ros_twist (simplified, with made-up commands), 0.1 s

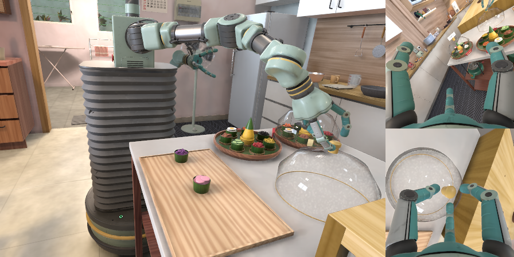R 467 -789 893, 59 -24 -77, 3 -95 32, 45, tips 0 -31 147, 27 16 147, -26 16 147. L 434 26 998, 52 -85 -7, -85 -51 -12, 142, tips 0 82 147, 71 -41 147, -71 -41 147. Base. Camera -57 -1217 1110, 29 89 -35, 95 -30 5

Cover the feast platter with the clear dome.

right_twist: {linear: {x: 0.003, y: 0.001, z: -0.004}, angular: {x: 0.00, y: 0.00, z: 0.00}}
right_gripper: {position: 0.034}
right_thumb: {thumb_x: 0.000, thumb_y: 0.000, thumb_z: 0.000}
right_index: {index_x: -0.010, index_y: 0.000, index_z: 0.000}
right_middle: {middle_x: 0.010, middle_y: 0.000, middle_z: 0.000}
left_twist: {linear: {x: 0.000, y: 0.000, z: 0.000}, angular: {x: 0.00, y: 0.00, z: 0.00}}
left_gripper: {position: 0.142}
left_thumb: {thumb_x: 0.000, thumb_y: 0.000, thumb_z: 0.000}
left_index: {index_x: 0.000, index_y: 0.000, index_z: 0.000}
left_middle: {middle_x: 0.000, middle_y: 0.000, middle_z: 0.000}
cmd_vel: {linear: {x: 0.000, y: 0.000}, angular: {z: 0.00}}
